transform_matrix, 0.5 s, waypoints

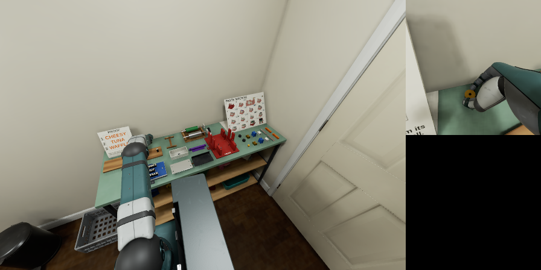R 165 -799 15, 48 -30 -83, -53 -85 0, 12, tips 15 28 124, 15 66 126, 7 43 74. Base. Head -105 41. Camera -82 92 797, -20 -73 -66, -97 26 0
matrix: 0.702 -0.528 0.479 0.165 -0.437 -0.849 -0.296 -0.799 0.563 -0.002 -0.827 0.015; gripper: 0.012; thumb: 0.015 0.028 0.124; index: 0.015 0.066 0.126; middle: 0.007 0.043 0.074
base: 0.000 0.000 0.000
head: -1.834 0.721

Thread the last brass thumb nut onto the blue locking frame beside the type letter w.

matrix: 0.702 -0.530 0.476 0.165 -0.439 -0.848 -0.296 -0.799 0.561 -0.001 -0.828 0.017; gripper: 0.000; thumb: 0.015 0.035 0.122; index: 0.016 0.059 0.124; middle: 0.007 0.044 0.067
